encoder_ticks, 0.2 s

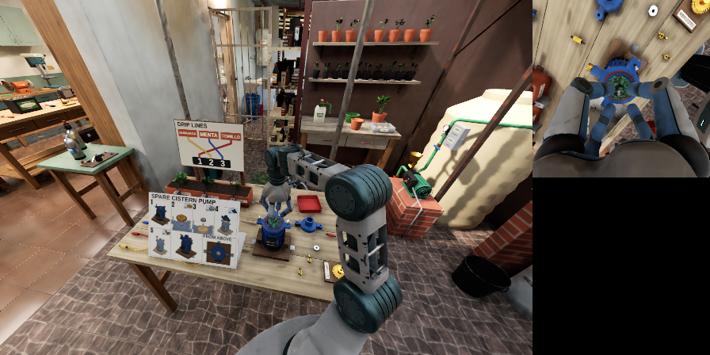R joints 69 -81 16 92 1 72 -127, 503 -78 233, 0 -1 -100, -74 67 0, 36, tips 0 -28 158, 27 0 157, 0 28 157, -28 0 157. Torso joints 574. Base. Camera 22 134 783, 77 -27 -58, -33 -94 0
2829,1132,2231,3092,2063,2870,599,36,0,-28,158,27,0,157,0,28,157,-28,0,157,574,0,0,2048

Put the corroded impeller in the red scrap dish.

2825,1130,2240,3099,2056,2851,612,37,0,-28,158,27,0,158,0,28,158,-28,0,158,574,0,0,2048
